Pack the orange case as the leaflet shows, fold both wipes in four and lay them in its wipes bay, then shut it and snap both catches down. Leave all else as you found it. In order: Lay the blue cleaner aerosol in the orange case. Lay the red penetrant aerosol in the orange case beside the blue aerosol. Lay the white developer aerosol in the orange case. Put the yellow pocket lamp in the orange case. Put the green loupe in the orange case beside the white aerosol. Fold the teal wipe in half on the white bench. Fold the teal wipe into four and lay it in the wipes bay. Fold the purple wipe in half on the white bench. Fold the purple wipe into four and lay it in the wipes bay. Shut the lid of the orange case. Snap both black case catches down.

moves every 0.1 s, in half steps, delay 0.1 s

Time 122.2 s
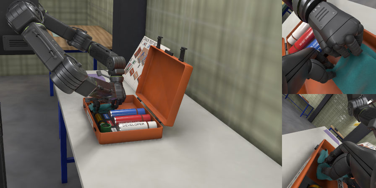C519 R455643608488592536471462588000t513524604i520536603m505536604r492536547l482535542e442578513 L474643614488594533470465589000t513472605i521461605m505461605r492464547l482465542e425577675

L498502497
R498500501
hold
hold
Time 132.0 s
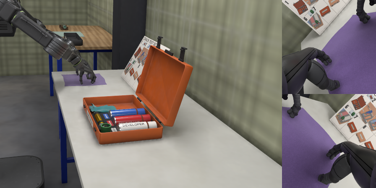C519 R426648727501600501591499542049t512507605i519569605m505569605r492534555l482533550e402581644 L413648771501600500401501486049t512493604i520431605m505431605r492466555l482467550e330585811

Rt500504500i500495500m500495500 Li500505500m500505500
Rt501500500i500495500m500495500 Li500505500m500505500
Rt500499500i500495500m500495500 Lt500494500i500505500m500505500
Ri500495500m500495500 Li500505500m500505500
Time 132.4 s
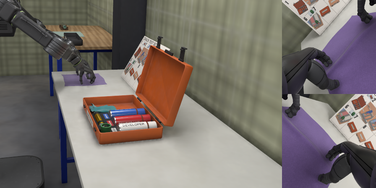C519 R426648727501600501591499542044t512507605i519564605m505563605r492534555l482533550e402581645 L413648771501600500401501487043t512492604i520436605m505436605r492466555l482467550e330585811

Ri500495500m500495500 Li500505500m500505500
Ri500495500m500495500 Lt501494500i500505500m500505500
Ri500495500m500495500 Li500505500m500505500
Ri500495500m500495500 Li500506500m500505500
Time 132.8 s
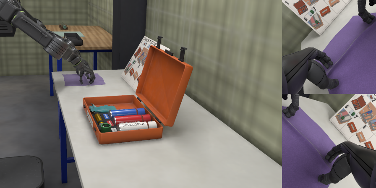C519 R426648727501600501591499542039t512506604i519558605m505557605r492534555l482533550e402581645 L413648771502600500401502486035t512489604i520442605m505442605r492466555l482467550e330585811

Ri500495500m500495500 Lt501494500i500506500m500505500
Ri500495500m500495500 Li500506500m500505500
Ri500495500m500495500 Lt500495501i500506500m500505500
Ri500494500m500495500 Lt500495501i500506500m500505500
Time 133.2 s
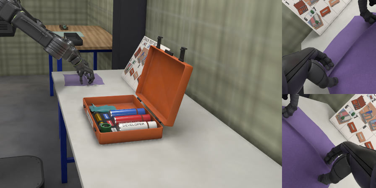C519 R426648727501600501591499542033t512506604i520552606m505552605r492534555l482533550e402581645 L413648771502600500401502487025t512485604i520448606m505448605r492466555l482467550e330585811

Ri500494500m500495500 Lt500495500i500506500m500505500
Ri500494500m500495500 Lt500493500i499507500m500505500
Ri500494500m500495500 Lt500492500i499507500m500505500
Ri500494499m500495500 Li499507499m500505500
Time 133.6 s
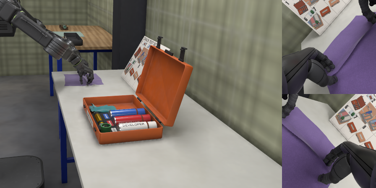C519 R426648727501600501591498542026t512506605i520545606m505545605r492534555l482533550e402581644 L413648771502600500401502486013t512481605i520455606m505455605r492466555l482467550e330585811

Ri500494499m500495500 Lt501492500i500507498m500505500
Ri500495499m500495500 Lt501491500m500506500
Rt501510500m500498499 Lt501495499i500501499m500502499
Rt501521498i498494498m499494497r500500498l500500498 Lt501484496i498505498m499507497r500500499l500500499
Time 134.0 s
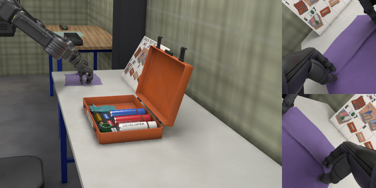C519 R426648727501600501591498542020t512507605i520539604m505539605r492534555l482533550e402581645 L413648771502600500401502486007t512479606i520461605m505458606r492466555l482467550e330585811

Rt502530494i496491496m499491494 Lt502475492i496508496m499510494r500500498l500500498
Rt502530493i496490495m499490494r500500497l501500498 Lt503472489i496509495m498512493
Rt502520494m499492496l501501498 Li497508496r500500497l501500498
Ri497495497r500500498 Ll501499498
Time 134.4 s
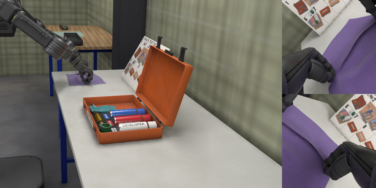C519 R426649727501600501591499542000t513528602i518534602m504532601r492534553l482533548e402582644 L413648771502600500401502486000t513470604i517465603m504461605r492466553l482467548e330585811

Rt502514495i497494496r500500498l500500498 L497504500t502478491r500500498
R499500498t502515495i497493496r500500498l500500498 L497502500i496507496m498511494r500500498l500500498
R499498498r500500498 Li496507496r500500498l500500498
Ri497494497r500500498l500500498 Lr500500498
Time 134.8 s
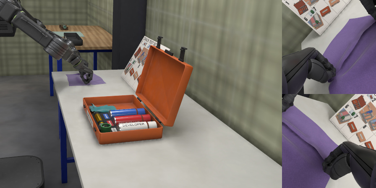C519 R426649727501600501591498542000t513529602i519535603m504531601r492534551l482533546e402582644 L413648771502600500401502486000t514470604i520465603m505461605r492466551l483467546e330585811

Rt502514495r500500498 L497502500m498512493r500500498l500500498
Rt502514495i496492496r500501498l500501498 Ll500499499
R499490498 L497494500r499499498l500499499
R499476498 L497478500
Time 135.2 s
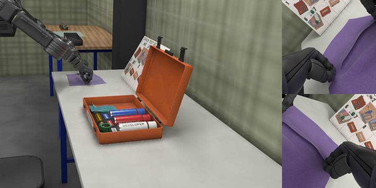C519 R426649727502600501591498542000t513531602i519536603m504531601r492534548l482534544e402582644 L413648771502600501401502486000t514469604i520465603m505461605r492466549l482466544e330585811

R500470500i496492496r499501499l500501499 L499472498t501478490l500499499
R497478500t502514495 L499476498r500499499
hold
Ri497495497m500501498r500501500 Lr500499499
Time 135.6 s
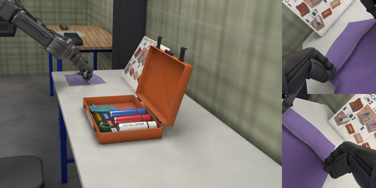C519 R426645727502600501591498542000t513531602i519536603m504531601r491535547l482535542e402580643 L413645771502600500401502486000t514469604i520464603m505461605r492465547l482465543e330584812

Rt501509497i498497499m500503500r500501499 Lr500499500
Rt500499500i500501500m501506502r500501498l500501499
R499490498t499493501i502503501m501507504r500501499 L497490500r500499500
R498478501r500500501l500499501 L497480500
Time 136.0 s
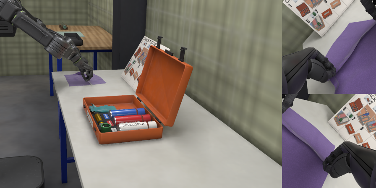C519 R426645727502600501591498542000t513531602i519538604m504535602r491536546l481536542e402580643 L413645771502600500401502486000t514469604i520464603m505461605r492464547l482465543e330584812

R498476501t499495501r500499503l501498503 L497478500
Rt500504499i499498499m500499499r500499504l501498504
R499494498t500502501i500502501m500502501r500498508l501498507
Rt500503501i500502501
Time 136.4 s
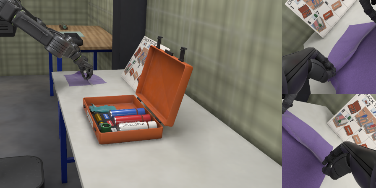C519 R426642727502600501591498542000t513527603i519539604m505539604r492535549l482534545e403579643 L413642771502600500401502486000t514469604i520464603m505461605r492464547l482465543e330583813

Rt500502502
Rt500504501
Rt500505500
Rt500506500
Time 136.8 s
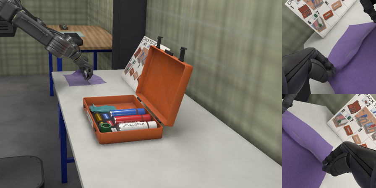C519 R426642727502600501591498542000t513530605i520542605m505541605r492534555l482533550e403579643 L413642771502600500401502486000t514469604i520464603m505461605r492464547l482465543e330583813

Rt500506500 L499498498
Rt501508497i499496498m500496498
Rt502514494i498493497m499494496r500500498l500500498
Rt501507497i499497499m500497498l501500498
Rt500504499m500499499r500500497
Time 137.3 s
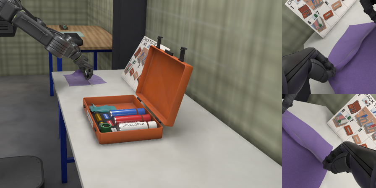C519 R426642727502600501591498542000t513536604i520541605m505541605r492534554l482533549e403579643 L413642771502600500401502486000t514469604i520464603m505461605r492464547l482465543e330583813

Rt500503499l501500498
Rr500500498
Ri500498499r500501498l500501499
Rl500501499
hold
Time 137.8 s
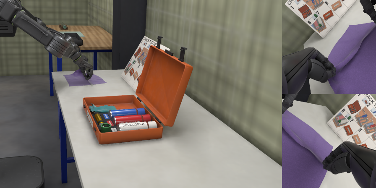C519 R426642727502600501591498542000t513535604i520541605m506542605r492534551l483533547e403579643 L413642771502600500401502486000t514469604i520464603m505461605r492464547l482465543e330583813

hold
hold
R503500500t500501500i500501500m500501500 L497514500
R508502501t500489501i501512502m501513502r500500502l500500501 L497528500
R512504504t500476501i502525502m500524502r500500503l500499503 L499540498
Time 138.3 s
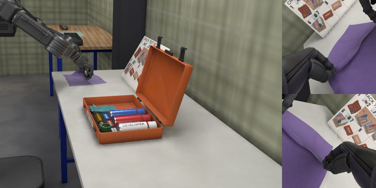C519 R427642727502600501591498542000t513535604i520542605m506542605r492535551l482534546e403579643 L413643771502600500401502486000t514469604i520464603m505461605r492464547l482465543e330583813

R512504504t500472500i501525500m500525500r500501503 L499540498
Ri499516499m499519499r500500502l500499503 L499528498
Ri498511498m499511498
Rr500499501
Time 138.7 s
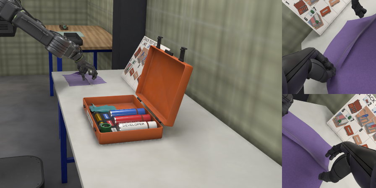C519 R429643728502600501591498542047t513508605i521567606m506569606r492535554l482533549e403579644 L413648771502600500401502486000t514468603i520464603m505461605r492464547l482465543e330586811

Rt500499500
Rm500501500r500499501
hold
Lt501483493i497505497m499507495
Lt499500500i501491503m500490501r500502502l500500501
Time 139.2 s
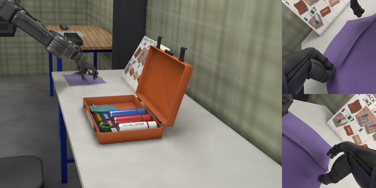C519 R429643728502600501591498542054t512506605i520572605m505573605r492534555l482532550e403579644 L413648771502600501401502486000t514468603i520464603m505461605r492464547l482465543e330586811

Lt498521502i502472504m501473502r500501504l500501504
Lt498529501i500465502m501470501r500502505l501502507
Lt499532500i500467500m501472500
Lt500527498i497473497m500476497r500500502l500501503
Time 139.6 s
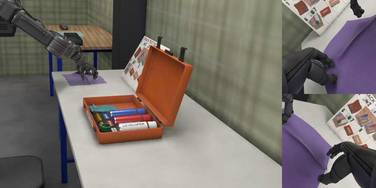C519 R429642728502600501591498542054t512506605i520572605m505573605r492534555l482532550e403579644 L413648771502600500401502486031t513482605i521441607m505437606r492466551l482467548e330586811

Lt500521497i497482496m500488498r500500502l500500501
Lt501514497i499496499m500497500
Lt501503500i501504501r500500503
Lt500485502i501512502m500507501r500500501l500500499
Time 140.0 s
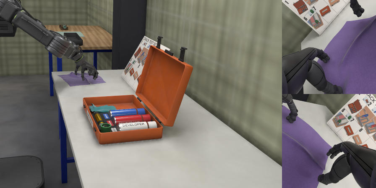C519 R429643728502600501591498542054t512506605i520572605m505573605r492534555l482532550e403579644 L413649771502600500401502486073t513507602i519421604m505421604r492466554l482467550e330586811

Lt501473502i500514501m500511500r500500498l500500498
Lt501468499i499514500m500513499
Lm500510499l501500498
Lt500505500i501492500m500496501r500500502l500500501
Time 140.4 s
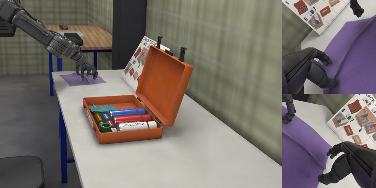C519 R428642728502600501591498542054t512506605i520572605m505573605r492534555l482532550e403579644 L413648771501600500401502486037t513484604i519437605m505433604r492466553l482467548e330586811

Lt500519501i501487500m500491501r500500502
Lt499524501i501484500l500500502
Lt500522499i500493500r500500502
Lt500516498i500499500l500500501
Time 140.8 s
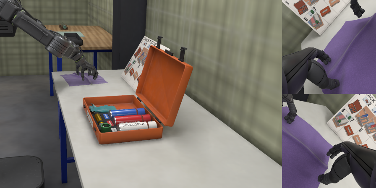C519 R429643728502600501591498542054t512506605i520572605m505573605r492534555l482532550e403579644 L414648771502600500401502486057t512495605i520425605m505426605r492466554l482467549e330586811

hold
Lt500504499
Lt500500501
R500502503500496500500 L496492501500498500500t500497501m500500501
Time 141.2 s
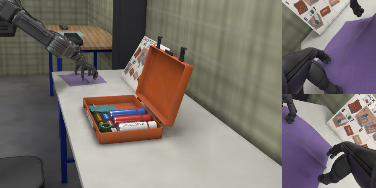C519 R429643728502600501591498542054t512506605i520572605m505573605r492534555l482532550e403579644 L413649771502600501401502486068t512506603i520425605m505426604r492466556l482467550e330586811

R500506507500488500500 L496478501t501495501
R499508513502482499500 L491472504500492500500t501494500
R498508514502480499500 L485478506500484500500t500494500
R496512512502482499500 L477490506500478500500t500495500
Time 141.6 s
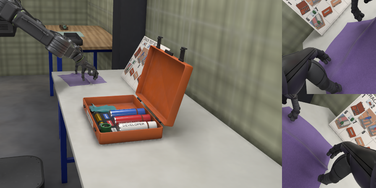C519 R429644730502600501588498548054t512506605i520572605m505573605r492534555l482532550e403579644 L413646772502600500401502484062t513500604i520425605m505425605r492466556l482467550e329585812

R500518510500484500500 L477500506500476500500
R500522507500488500500 L482512505500482500500
R498526504 L488526504
R497522502 L493526500
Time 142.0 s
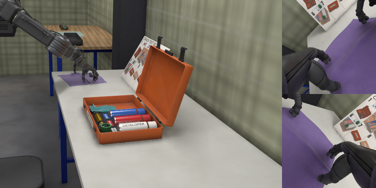C519 R429647731502600501583498556054t512506605i520572605m505573605r492534555l482532550e403579645 L409646773502600500404502472059t513497604i520425605m505425605r492466556l482467550e327586812

R497514500 L496518498500498500500
hold
L499506498t500500501
Lt500500501
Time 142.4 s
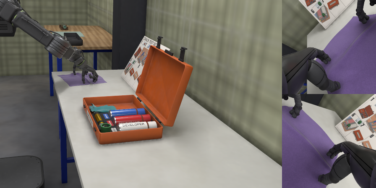C519 R429648732501600501583498556054t512506604i520572605m505573605r492534555l482532550e403580646 L409648773502600500404502471058t512496604i520425605m505425605r492466556l482467550e326588811

hold
Rt501504500i500496500m500497500
Rt501505500i500494500m500495500
Lt501500500
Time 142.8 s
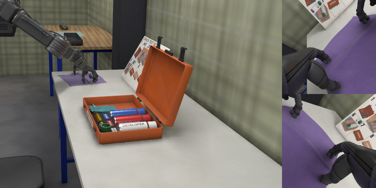C519 R429648732501600501583499556051t512506604i520569605m505571605r492534555l482532550e403580646 L409648773501600500404501471058t512496605i520425605m505425605r492466556l482467550e327588810

Rt501506500i500495500m500495500
R500506497i500495500m500495500
Ri500495500m500495500
Rt501506500i500495500m500495500
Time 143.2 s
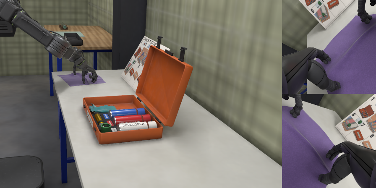C519 R428648732501600501583499556044t512508604i520564605m505565605r492534555l482532550e403580646 L409648773501600500404501471058t512496604i520425605m505425605r492466556l482467550e327588810

Ri500495500m500495500
Ri500495500m500495500
Rt501506500i500495500m500495500
Ri500495500m500495500 Lt502500500
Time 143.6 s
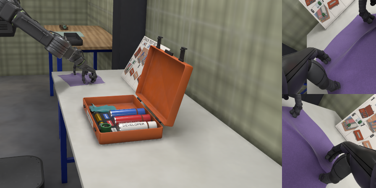C519 R429648732501600501583498556037t512509604i520558605m505560605r492534555l482532550e403580646 L409648773501600500404501471058t512496604i520425605m505425605r492466556l482467550e327588810

Rt501507500i500495500m500495500
Ri500495500m500495500
Rt501506500i500495500m500495500 Lt502500501
Rt501506500i500495500m500495500
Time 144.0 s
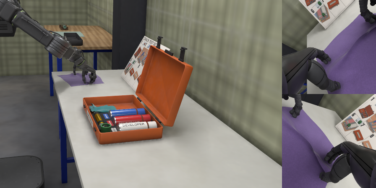C519 R429648732501600501583498556028t512513604i520552605m505554605r492534555l482532550e403580646 L409648773501600500404502471058t512496604i520425605m505425605r492466556l482467550e327588810

Ri500495500m500495500
Rt501506500i500495500m500495500
Ri500495500m500495500
Rt500506500i500495500m500495500
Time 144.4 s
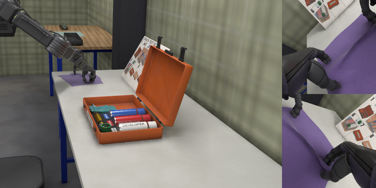C519 R429648732501600501583498556018t512516604i520546605m505548605r492534555l482532550e403580646 L409648773501600500404501471058t512496605i520425605m505425605r492466556l482467550e327588811

Ri500495500m500495500
Rt500506500i500495499m500495500
Rt500506500i500496499m500495500 Lt503500499
Rt501506500m500495500
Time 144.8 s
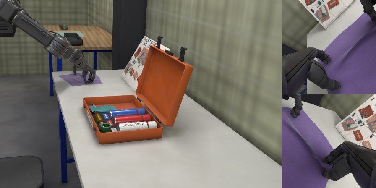C519 R429648732501600501583498556008t512520604i520540605m505542605r492534555l482532550e403580646 L409648773501600500404501471058t512496605i520425605m506425605r492466556l482467550e327588811

Rt501507500
Rt501507500
Rt501507500 Lt502500500
Rt501507500 Lm499500500
Rt501505499i499499499
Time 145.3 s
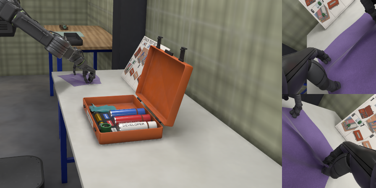C519 R428648732502600501583498556002t512525605i520539605m505539606r492534555l482532550e403580646 L409648773502600500404502471058t513496604i520425605m506425605r492466556l482467550e327588810

Rt502514496i498494498m499494497r500500499l500501499 Lt501500501
Rt503523492i496491496m498490494r500500497l501500498
Rt503526489i496490495m498488492
Rl501500498
Rr500500498l501500498
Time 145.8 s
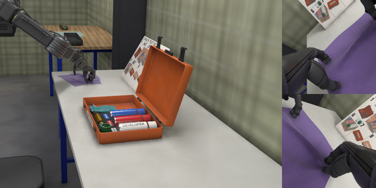C519 R429648732502600501583498556000t512526605i520537604m506538605r492534553l483533548e403580646 L409648773501600500404501471058t513496605i520425605m505425605r492466556l482467550e327588811

Rm498488493r500500498
Ri496490495r500500498l500500498 Lm501500500
Rr500500498l500500498
Rr500500498
Rr500500498l500501498
hold
Rr500501499
Rl500501499
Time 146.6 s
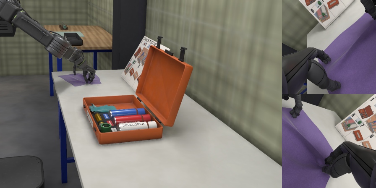C519 R429648732502600501583498556000t512527604i519537604m505538605r492534548l482534543e403580646 L409648773501600500404501471058t513496605i520425605m506425605r492466556l482467550e327588810

Rr499501499
hold
Rr499501499l500501499
Lt500500501
Rr500501499
Rr500501499
Lt500500499
Rr500501500
hold
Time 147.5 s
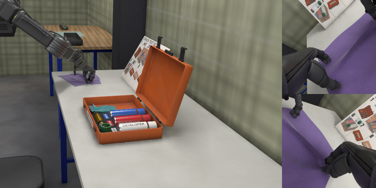C519 R429648732502600501583498556000t512527604i519537604m505538605r491536547l482535542e403580646 L409648773501600500404501471058t513496605i520425605m506425605r492466556l482467550e327588810

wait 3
R500504497 L497504500m499500500
L497502500
hold
hold
L500502500
R500500497 L500498500e504494502
R500486497 L500484500e505490507
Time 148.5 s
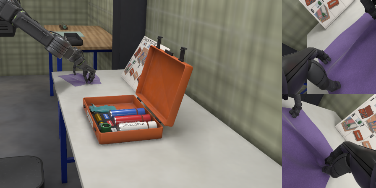C519 R429648732502600501583498556000t512526604i519537604m505538605r491536547l482535542e403580646 L409648773501600500404501471058t513496604i520425605m505425605r492466556l482467550e326588811

R500472497e511482495 L499470498t499501501e504486509
R499460498 L498460497
R496462498 L496462498t499500500m501500500
R496472498 L497474500
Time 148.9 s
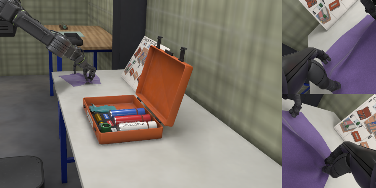C519 R429645732502600501583498556000t512527604i519536603m505538605r491536547l482535542e404578645 L409645773502600500404502471059t513497605i520425605m505425605r492466556l482467550e327586812

hold
hold
hold
hold
